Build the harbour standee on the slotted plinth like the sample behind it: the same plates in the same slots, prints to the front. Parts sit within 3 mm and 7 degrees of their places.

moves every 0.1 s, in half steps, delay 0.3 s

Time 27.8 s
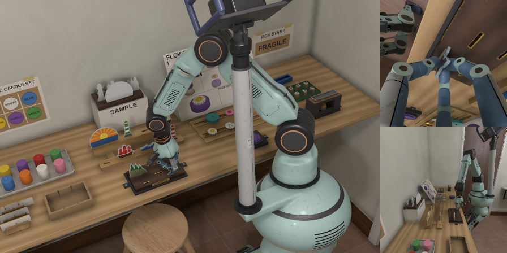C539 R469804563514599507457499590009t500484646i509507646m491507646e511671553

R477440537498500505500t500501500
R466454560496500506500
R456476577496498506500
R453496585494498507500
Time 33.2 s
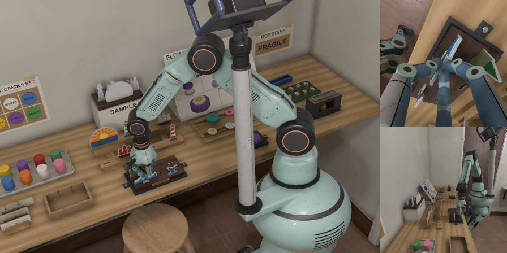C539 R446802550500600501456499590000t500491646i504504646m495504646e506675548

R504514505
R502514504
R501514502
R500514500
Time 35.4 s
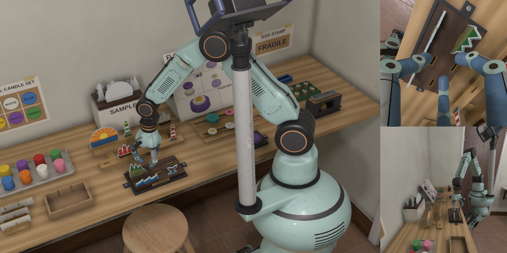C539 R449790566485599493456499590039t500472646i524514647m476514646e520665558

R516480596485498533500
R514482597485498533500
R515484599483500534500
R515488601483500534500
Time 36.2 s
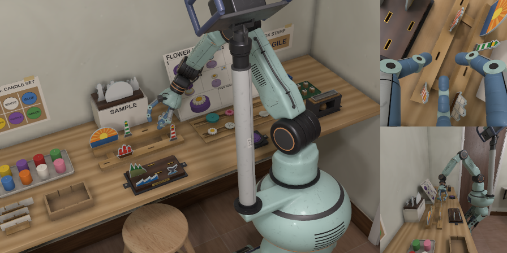C539 R456780609441575471456500590040t500472646i524514647m476514646e534672584

R509514568492500517500
R505514540496500511500
R503512516
R500506504
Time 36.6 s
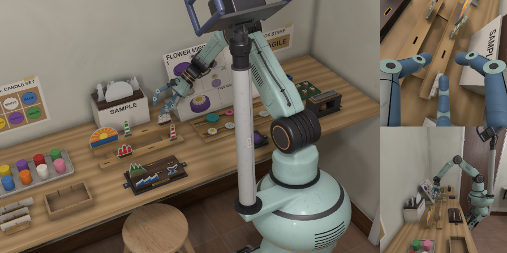C539 R458780628430561464455500589040t500472646i524514647m476514646e536682595

R500504500500502500500
hold
hold
R503514501t500505500i496497500m504498500
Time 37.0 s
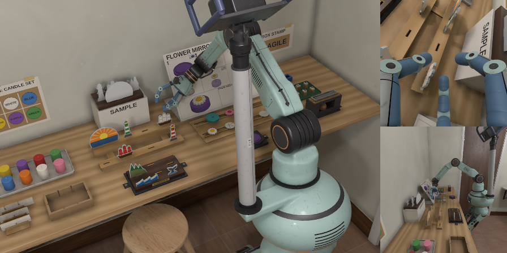C539 R459782633427557463455500589040t500472646i524514647m476514646e536687600

R506528499
R504544500t500505500i496497500m504498500
R502552499t500505500i495497500m504497500
R500548500t500505500i495497500m504497500
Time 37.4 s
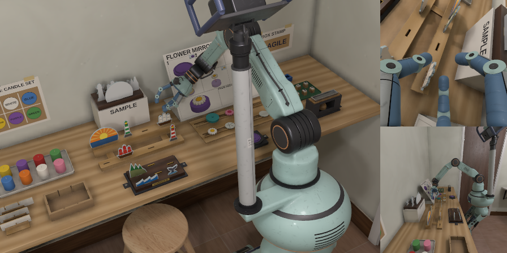C539 R459783633427557464456500590038t500473646i523514647m477514646e536688600

R500536500t500505500i495497500m504497500
R500522500t500505500i495497500m504498500
R500512500t500505500i495497500m504498500
Rt500505500i495497500m504498500
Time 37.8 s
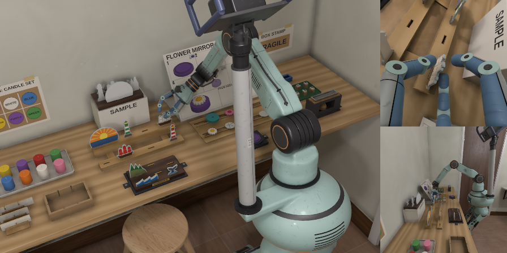C539 R460793633427557463456500590025t500480646i518510647m482511647e535694603

Rt500505500i495497500m504497500
Rt500505500i495497500m504497500
Rt500501500m504497500
Rt500499500i500500499m505497500
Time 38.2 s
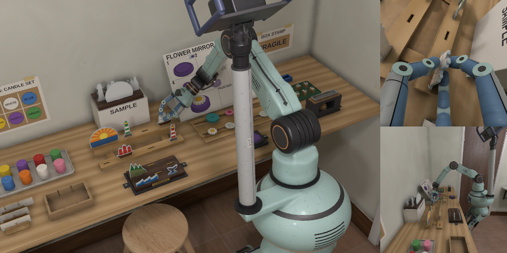C539 R460796633427557464456500590013t500486647i512507647m486508647e534696604

R500496500i500500499m505497500
R500480500m506497499
R499458494t500507497i492495496m508496495
R499442470t500519490i478487485m521488484
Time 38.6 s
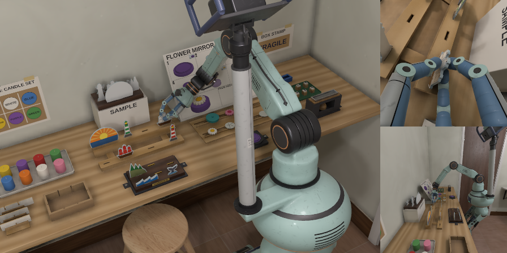C539 R460796633427557464456500590007t500487647i509505648m490506647e534696604

R499436441t500529481i468481471m530482471
R497448416t500530478i466480466m532480466
R497466402500500500500t500529479i467480467m532480467
R496482396
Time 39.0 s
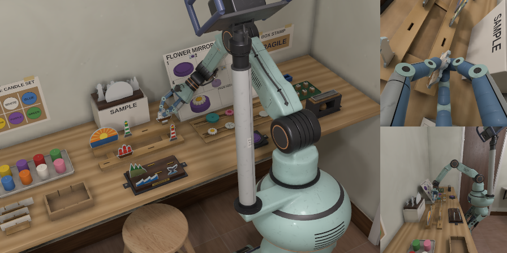C539 R460788631426557464456500590001t500489647i507504646m495504646e535689601

R496494396
R496502396
R496506396
R496514396
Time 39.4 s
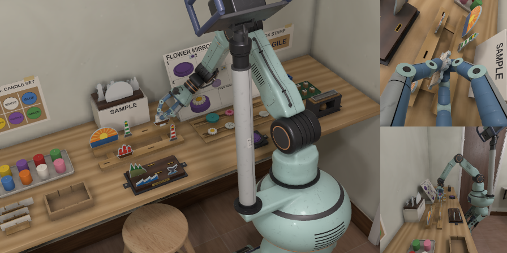C539 R459780611426557465457499590000t500490646i505504645m496504645e536675589

R494520397
R495528399
R496534405502500499500
R496546420
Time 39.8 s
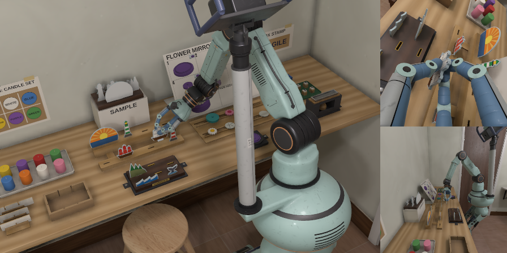C539 R458782588426557465456499590000t500490646i505504645m496504645e534669580

R497552435
R499544463
R499528487
R500514500
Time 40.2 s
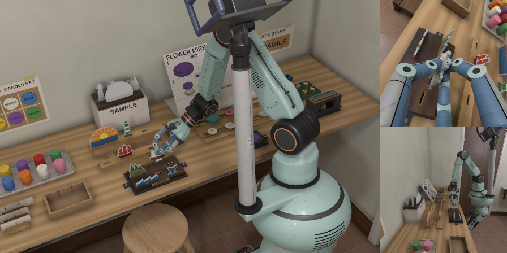C539 R457791566426558465457499590000t500490646i505504645m496504645e524672576

hold
R500500500
hold
hold
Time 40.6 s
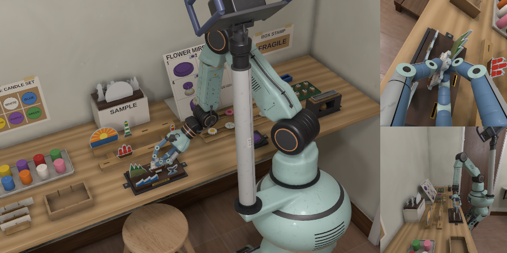C539 R456796563426557465456499590000t500490646i505504645m496504645e521675577

hold
R502504504501498502500
R501508506502496504500
R498512505
R496514502
R497514499
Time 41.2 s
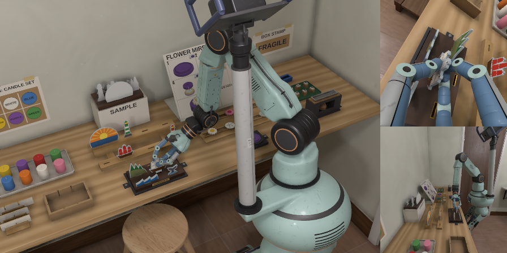C539 R457797563426557464456498590000t500490646i505504645m496504645e521676577

R498514501
R498514501
R500512500
R500508500
